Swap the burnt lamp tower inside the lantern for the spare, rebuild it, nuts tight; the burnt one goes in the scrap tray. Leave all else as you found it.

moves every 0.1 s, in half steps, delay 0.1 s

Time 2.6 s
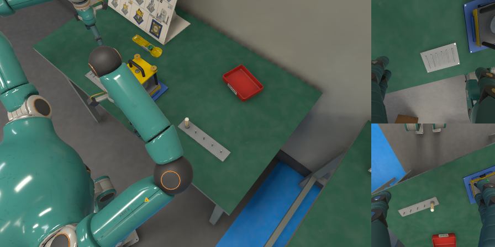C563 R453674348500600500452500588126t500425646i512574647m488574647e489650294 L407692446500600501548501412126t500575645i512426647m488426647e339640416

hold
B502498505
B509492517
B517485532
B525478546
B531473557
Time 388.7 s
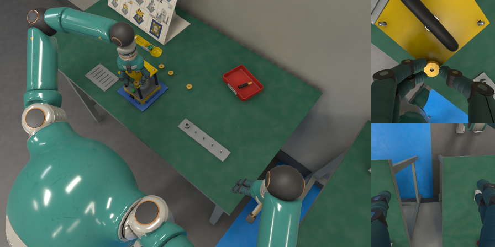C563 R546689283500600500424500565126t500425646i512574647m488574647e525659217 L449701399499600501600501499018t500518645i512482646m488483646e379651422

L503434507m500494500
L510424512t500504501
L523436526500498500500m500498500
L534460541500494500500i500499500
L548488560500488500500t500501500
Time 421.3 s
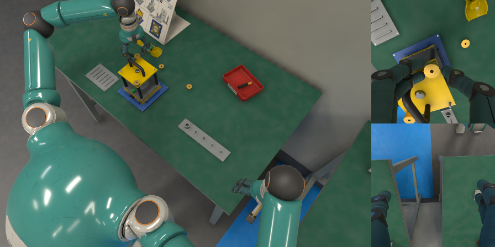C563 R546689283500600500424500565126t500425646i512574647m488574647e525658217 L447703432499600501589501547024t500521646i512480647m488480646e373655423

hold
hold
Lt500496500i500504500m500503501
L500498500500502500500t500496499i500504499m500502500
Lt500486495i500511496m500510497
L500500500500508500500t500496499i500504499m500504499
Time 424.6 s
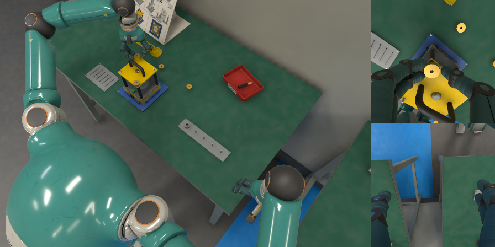C563 R546689283500600500424500565126t500425646i512574647m488574647e525659217 L446703431498600501599501511024t500521645i512480646m488480647e374656423

L500500502500436500500
L500500500500476500500
hold
hold
L500500500500502500500t500496500i500504500m500504500
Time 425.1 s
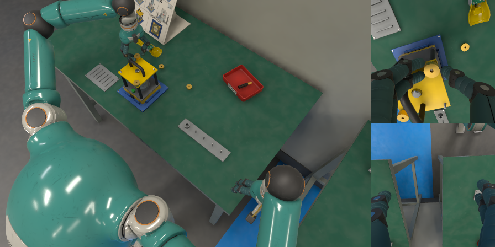C563 R546689283500600500424500565126t500425646i512574647m488574647e525659217 L446703432499600501588501548024t500521645i512480646m488480647e373656423

Lt500496499i500503499m500503499
Lt500486495i500510497m500511497
L500500500500508500500t500497499i500502499m500503499
L500500500500542500500t500489496i500509497m500509497
L500500498500576500500t500481492i500515495m500514495
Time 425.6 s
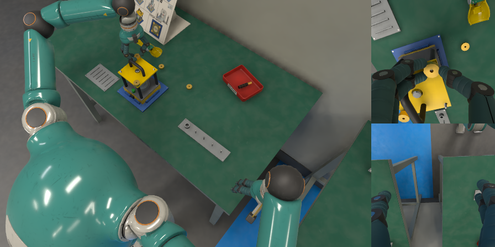C563 R546689283500600500424500565126t500425646i512574647m488574647e525659217 L447703431499600501594501535016t500517645i512483646m488484646e374656424

L500500498500598500500t500481491m500515494e500500500
L500500498500608500500t500487495i500509497m500510497
L498500498500608498500t500488495m500509497
L498500498500610498500
L498500500502610500500e500506502
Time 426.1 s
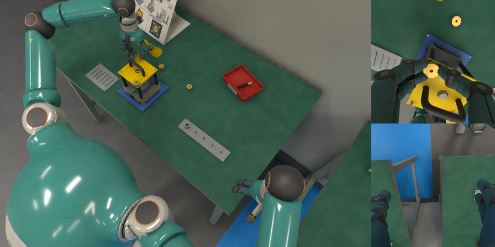C563 R546689283500600500424500565126t500425646i512574647m488574647e525659217 L447703431499600501581501442014t500516644i512485646m488485646e374658424

L498500500502610500500
L498500500500610500500t500489495i500508497m500508497
L498500500500600500500t500490496e498506502
L498500500500564500500i500507498
hold
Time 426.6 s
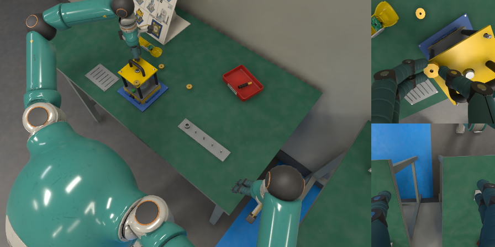C563 R546689283500600500424500565126t500425646i512574647m488574647e525658217 L446703431499600502506502400014t500516644i512485646m488485646e373660425

hold
L500500500500500500500m500507497
Lt500493497i500505498m500505498
Lt500497499i500502499m500502499
L500500500500492500500t500501500i500499500m500499500
L502500500500460500500t500502500i500498500m500498500
L502500500500424500500t500502500i500498500m500498500
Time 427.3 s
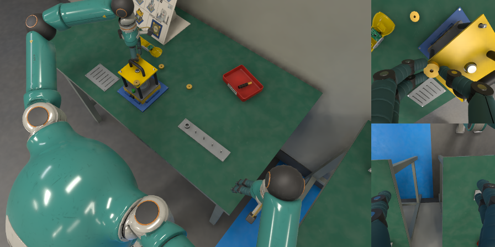C563 R546689283500600500424500565126t500425646i512574647m488574647e525658217 L446703431499600502511502401016t500517645i512483646m488484646e373660425

L502500502500402500500i500498500e501488496
L502500502498394500500
L502500502498390500500
L500500502500390500500
L500500500500390500500t500501500m500499500e499488496
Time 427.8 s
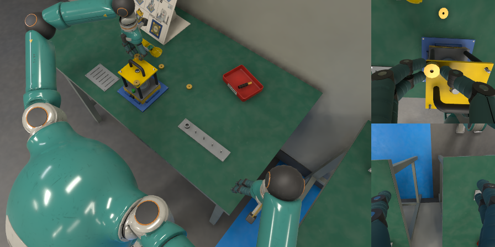C563 R546689283500600500424500565126t500425646i512574647m488574647e525659217 L447703431499600501587502450020t500519645i512481646m488482646e374658424

L500500502500390500500
L500500502500390500500
L500500502498396500500t500501500i500499500
L500500500498436500500m500499500
L500500500500478500500t500501501i500499501
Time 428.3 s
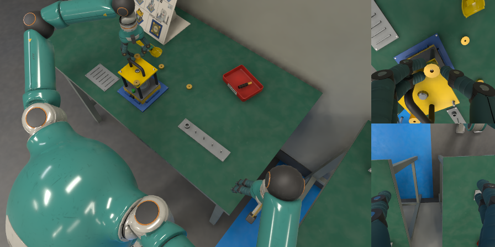C563 R546689283500600500424500565126t500425646i512574647m488574647e525659217 L446703432499600500590501544022t500520645i512481646m488481646e373656423

hold
Lt500501500
L500500500500500500500t500496500i500504500m500503501
Lt500496499i500503499m500502500
Lt500486495i500510496m500509497
Lt500497499i500503499m500503499
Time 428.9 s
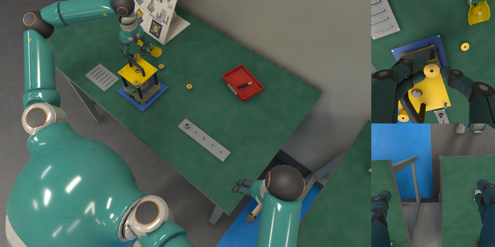C563 R546689283500600500424500565126t500425646i512574647m488574647e525659217 L447703431499600501588500548019t500518645i512482646m488482647e373656423

L500500500500508500500t500490496i500509497m500509497
L500500500500542500500t500482492i500514495m500514495
L500500498502578500500t500478489i500518493m500517493e502500500
L500498498502598500500t500479490i500516494m500516494
L500498498500606500500t500481491i500514494
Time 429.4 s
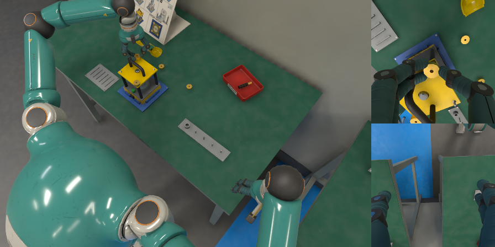C563 R546689283500600500424500565126t500425646i512574647m488574647e525659217 L447703431499600501599501510014t500516644i512485645m488484646e374657424

L500498498500610500500t500482492i500513495m500514495
L498498498500610500500t500483492e498500500
L498498500500610500500t500483493m500513496
L498498500500610498500t500484493i500512496
L498500500502610498500
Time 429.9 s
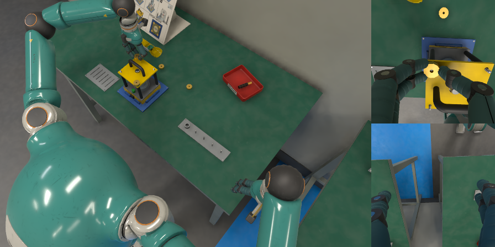C563 R546689283500600500424500565126t500425646i512574647m488574647e525659217 L446703431499600501559502420014t500516644i512485646m488484646e373659424

L498500500502600500500t500485494i500511496m500512496
L500500500500564500500t500486494i500510496m500510496
L500500500500524500500t500487495i500509497
Lt500488495i500508497m500509496
Lt500489496m500508497
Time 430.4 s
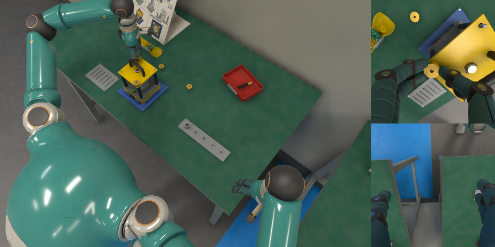C563 R546689283500600500424500565126t500425646i512574647m488574647e525659217 L446703431499600502504502400015t500516645i512485646m488484646e373660425

Lt500492497i500506498m500506498
Lt500497499i500502499m500502499
L500500500498492500500t500501500i500499500m500499500
L500500500498458500500t500502500i500498500m500498500e501488496
L502500500500422500500t500502500i500498500m500498500
L502498500500402500500
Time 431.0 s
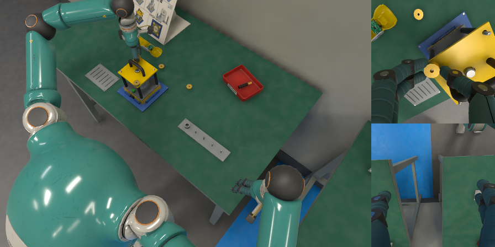C563 R546690283500600500424500565126t500425646i512574647m488574647e525659217 L446703431499600502534502406019t500519645i512483646m488482646e373659424

L502500502500394500500i500499500
L502500502500390500500
L502500502498390500500e501488496
L500500502498390500500t500501500i500498500
L500500502500390500500m500499500
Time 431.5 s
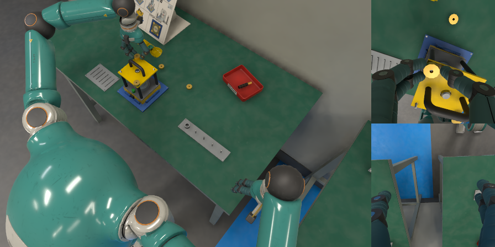C563 R546689283500600500424500565126t500425646i512574647m488574647e525659217 L447703431499600501600501490021t500520645i512481646m488481646e374657424

L500500502500390500500
L500500500500398500500t500501500
L500500500500436500500
L500500500500478500500
hold
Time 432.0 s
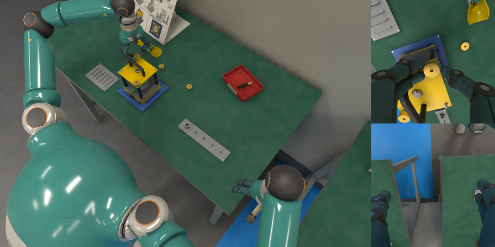C563 R546689283500600500424500565126t500425646i512574647m488574647e525659217 L447703431499600501588500548023t500521645i512480646m488480646e373656423

Lt500501500
Lt500497500i500503500m500503500
Lt500497499i500502499m500502499
Lt500487496i500510497m500509497
Lt500499500i500501500m500501500
L500500500500508500500t500490497i500509498m500508498
L500500500500542500500t500481491i500516494m500514495e500494498
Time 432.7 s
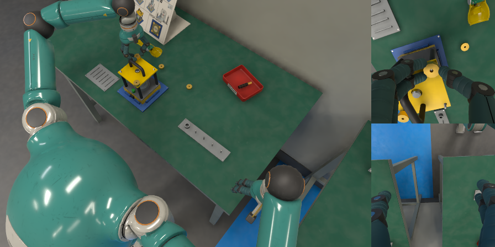C563 R546689283500600500424500565126t500425646i512574647m488574647e525659217 L447703431499600501589500546017t500517644i512482646m488483646e373656423

L500500500500576500500t500476488i500520492m500518493
L500500498500598500500t500479489i500516493m500516493
L498500498500606500500t500480491i500516494m500516494
L498500498502608500500
L498500498502610500500t500481491i500515494m500515494e500506502
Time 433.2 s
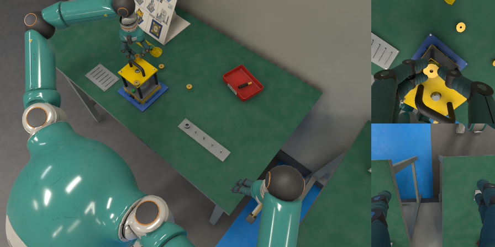C563 R546690283500600500424500565126t500425646i512574647m488574647e525659217 L447703431499600501595502470013t500515644i512485645m488485645e374658424

L498498500500610500500t500482492i500514495m500514495
L498500500500610500500t500483493i500513495m500513496
L498500500500610500500t500484493i500512495m500512496e496506501
L498498500500602500500t500485494i500512496m500511496
L498500502500564500500t500486494i500510496m500510496
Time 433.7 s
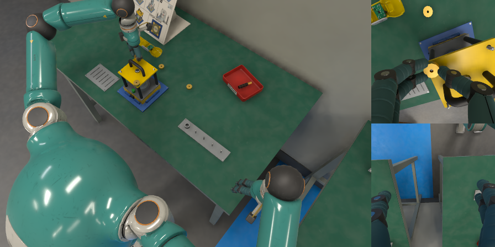C563 R546689283500600500424500565126t500425646i512574647m488574647e525659217 L446703431499600502515502401013t500516644i512485646m488485646e373660425

Lt500487495i500509497m500509497
Lt500488495m500508497
Lt500489495i500508497m500507497
L500500500t500492497i500506498m500505498
Lt500497499i500502499m500502499
L500500500500492500500t500501500i500499500m500499500
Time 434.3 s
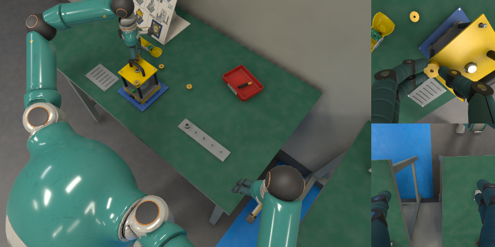C563 R546689283500600500424500565126t500425646i512574647m488574647e525659217 L446703431499600502505502400015t500517645i512484646m488485646e373660425

L500500500500460500500t500502500i500498500m500498500
L502500500500424500500t500502500i500498500m500498500e501488496
L502500500500402500500i500498500
L502500502500392500500m500499500
L502500502498390500500
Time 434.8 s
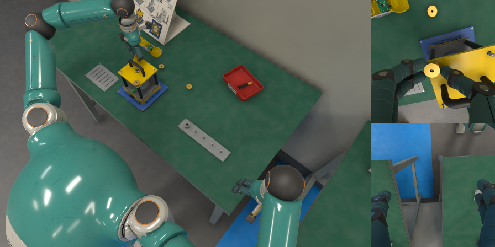C563 R546689283500600500424500565126t500425646i512574647m488574647e525659217 L446703431498600501575502434020t500519645i512482646m488482646e374658424

L502500502498390500500
L500500502500392500500t500501500i500499500m500499500e499488496
L500500500500392500500
L500500500500390500500
L500500502500396500500
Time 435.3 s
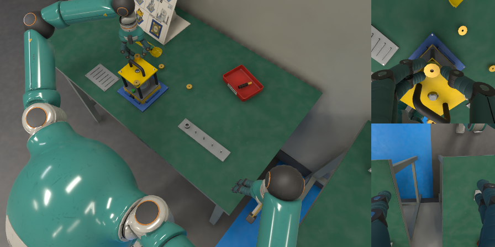C563 R546689283500600500424500565126t500425646i512574647m488574647e525659217 L447703431499600501595501531022t500520645i512481646m488481646e373656423

L500500502500436500500t500501500i500499500m500499500
L500500500500478500500
Lm500499501
Lt500501501
Lt500497501i500503501m500503501
Lt500497499i500502499m500503499
Lt500486495i500511497m500511496
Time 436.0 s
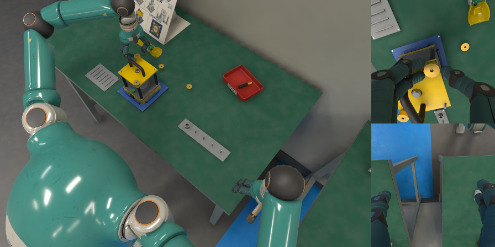C563 R546689283500600500424500565126t500425646i512574647m488574647e525659217 L447703431499600501588500548020t500519646i512481647m488482647e373656423

Lt500496499i500503499m500503499
L500500500500508500500t500489496i500508498m500509497
L500500500500542500500t500481491i500515494m500516494
L500500500500578500500t500476489i500518493m500519493e502500500
L500500498500598500500t500479490i500516494m500517493
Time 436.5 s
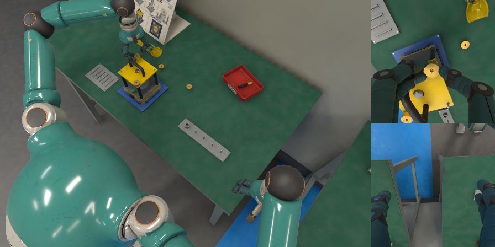C563 R546689283500600500424500565126t500425646i512574647m488574647e525659217 L447703431499600501598501519014t500516644i512485645m488484646e374657424

L500498498500606500500t500480491i500514495m500516494
L498498498502608500500t500482492i500513495m500515494
L498500498502610498500t500484493i500512496m500514495e496506501
L498500500500610498500t500485493i500511496m500513495
L498498500500610500500t500485494
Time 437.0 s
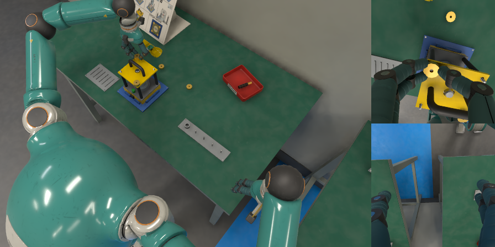C563 R546689283500600500424500565126t500425646i512574647m488574647e525659217 L447703431499600502575502434014t500516644i512485646m488484646e373659424

L498500500500610500500t500486494i500510496m500512496e498500500
L498500500500602500500
L498498500500564500500t500487494m500511496
L500500500500522500500t500487495i500509497
hold
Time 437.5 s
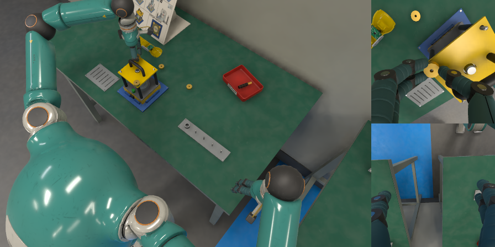C563 R546689283500600500424500565126t500425646i512574647m488574647e525659217 L446703431499600502505502400014t500516644i512485646m488484646e373659424

hold
Lt500493497i500504498m500505498
L500500500500494500500t500500499i500501500m500501500
L500500500500460500500t500501500i500499500m500499500
L502500500500422500500t500502500i500498500m500498500
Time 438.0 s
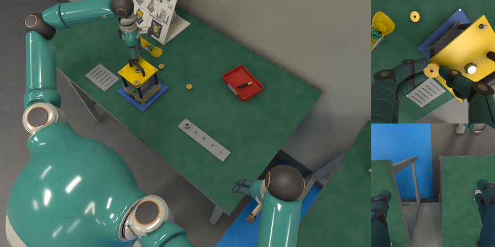C563 R546689283500600500424500565126t500425646i512574647m488574647e525659217 L446703431499600502525502403017t500518645i512484646m488483646e373659424

L502500500500402500500i500498500
L502500502500394500500
L502500502498390500500i500499500e501488496
L502500502498390500500
L500498502500390500500
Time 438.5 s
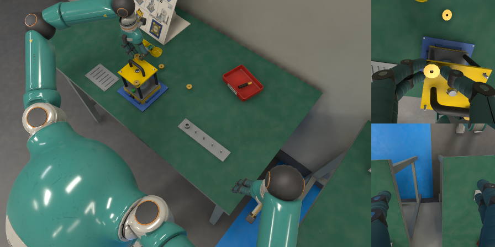C563 R546689283500600500424500565126t500425646i512574647m488574647e525659217 L447703431499600501592501460020t500519645i512482646m488481646e374657424

L500500500500390500500t500501500i500499500
L500500502498390500500m500499500e499488496
L500500502498398500500
L500500500500436500500
L500500500500478502500i500499500
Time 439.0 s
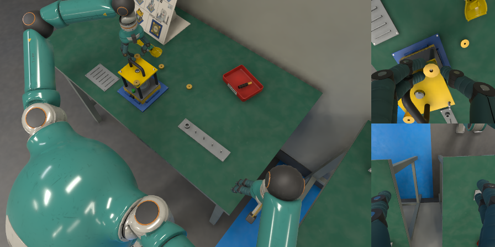C563 R546689283500600500424500565126t500425646i512574647m488574647e525659217 L447703431499600501589500546022t500520645i512481646m488480646e373656423

L500500500500496500500
L500500500500500500500
Lt500498501i500503501m500503501
Lt500498500i500502500m500502500
Lt500488496i500510497m500510497
L500500500500502500500t500497499i500503499m500503499
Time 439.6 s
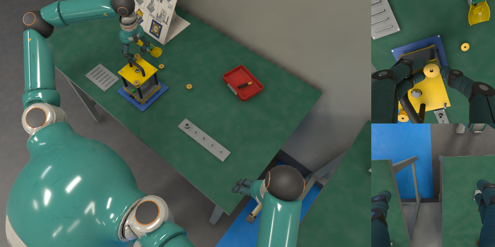C563 R546689283500600500424500565126t500425646i512574647m488574647e525659217 L447703432499600501588501548019t500518645i512482647m488482647e373656423

L500500500500508500500t500490496i500509497m500509497
L500500498500540500500t500484493i500514495m500513495
L500500498500576500500t500483493
L500500498502598500500m500513495
L500500498502606500500m500512496e500506502
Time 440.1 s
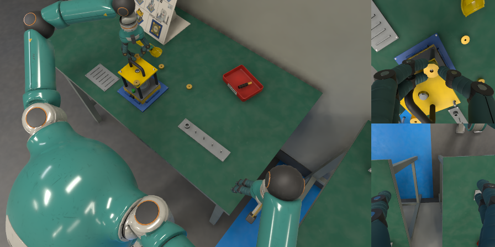C563 R546689283500600500424500565126t500425646i512574647m488574647e525659217 L447703431498600501600502500013t500515644i512485646m488485646e374657424

L498500498500610500500t500485494i500511496
L498498498500610500500
L498498500500610500500t500486494i500510496m500511496e496506501
L498500500500610500500t500487495i500509497m500509497
L498500500500610500500t500489495i500508497
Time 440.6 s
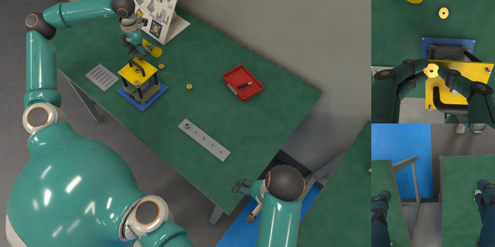C563 R546689283500600500424500565126t500425646i512574647m488574647e525659217 L446703431499600502551502414013t500516644i512485646m488485646e374659424

L498500500500602500500t500490496m500508498e496500499
L498500500500564498500i500507497m500507497
Lt500491497i500507498
L500500500500504500500m500507498
Li500507498
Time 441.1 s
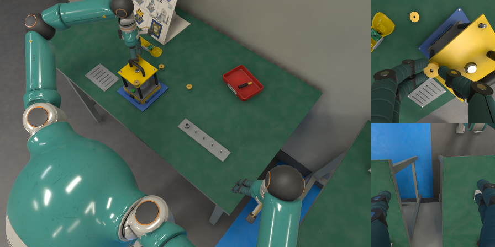C563 R546689283500600500424500565126t500425646i512574647m488574647e525659217 L446703431500600502505502400014t500516645i512484646m488485646e373659424

Lt500493497i500505498m500505498
Lt500498499i500502499m500502499
L500500500500492500500t500501500i500499500m500499500
L500500500500460500500t500502500i500498500m500498500
L502500500500424500500t500502500i500497500m500497500
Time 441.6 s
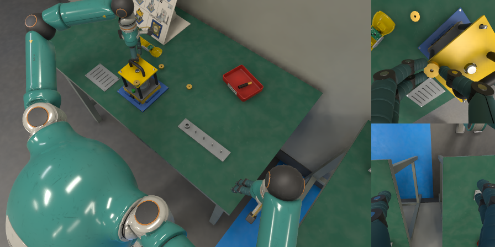C563 R546689283500600500424500565126t500425646i512574647m488574647e525659217 L446703431499600502525502403018t500518645i512482646m488483646e373659424

L502500502500402500500i500498500
L502500502500392500500t500501500
L502500500498390500500e501488496
L502500500498392500500
L500498502500390500500t500501500i500499500m500499500
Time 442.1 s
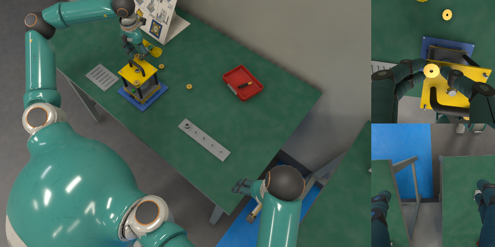C563 R546689283500600500424500565126t500425646i512574647m488574647e525659217 L447703431499600501592501460021t500519645i512481646m488481646e374657424

L500500502500390500500
L500500502500390500500t500501500
L500500502498398500500t500501500e499488496
L500500502498436500500
Lm500499500
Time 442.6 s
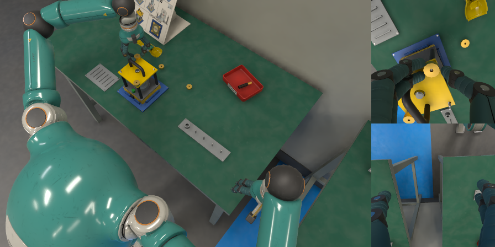C563 R546689283500600500424500565126t500425646i512574647m488574647e525659217 L447703432499600500588501547023t500521645i512480646m488480646e373655423

hold
Li500499500
Lt500497500i500503500m500504500
Lt500496500i500504500
hold
Lt500496500i500504500m500499500
